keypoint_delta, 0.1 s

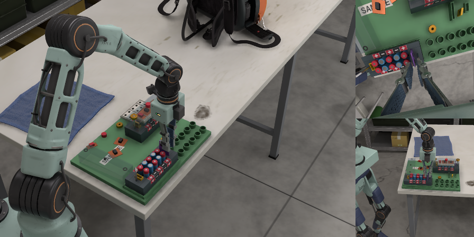R -31 1092 1129, 0 100 -1, 58 1 82, 13. Base. Camera 2066, 0 66 75, 100 0 0

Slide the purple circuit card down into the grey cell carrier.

R499498500505500504499500496 B500500500
